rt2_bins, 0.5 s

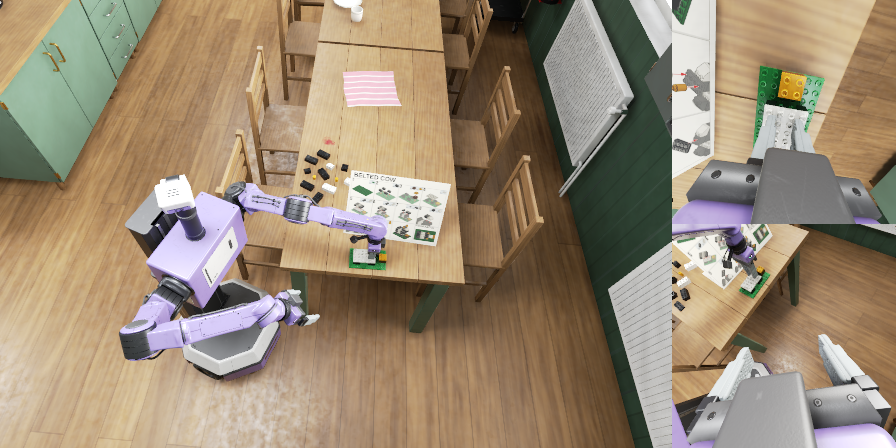R 506 -70 1091, 31 57 -76, 88 -48 0, 94. L 602 369 805, 0 0 -100, 35 -94 0, 25. Base. Camera 772 -557 2431, -19 51 -84, 91 40 4

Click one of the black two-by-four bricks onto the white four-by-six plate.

0 128 128 128 128 128 128 0 43 133 135 128 128 174 24 128 128 128
